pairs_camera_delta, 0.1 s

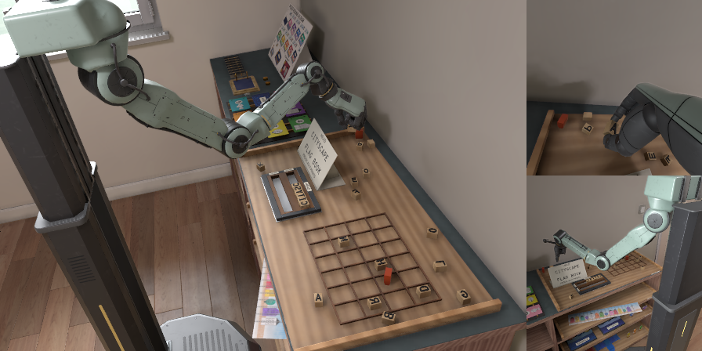R 308 -172 1586, 17 66 73, 94 11 -31, 15, tips 19 32 148, 20 78 150, 8 54 75, -13 52 67. Base. Camera 1802, -12 -80 -58

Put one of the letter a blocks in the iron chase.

position x=+22 y=+13 z=+31 rotation rx=+2.0 ry=+2.6 rz=+0.4 grip=-1 thumb thumb_x=+0 thumb_y=+0 thumb_z=+0 index index_x=-1 index_y=+0 index_z=+0 middle middle_x=+0 middle_y=+0 middle_z=+0 ring ring_x=+0 ring_y=+0 ring_z=+0 | base forward=+0 left=+0 turn_left=+0.0
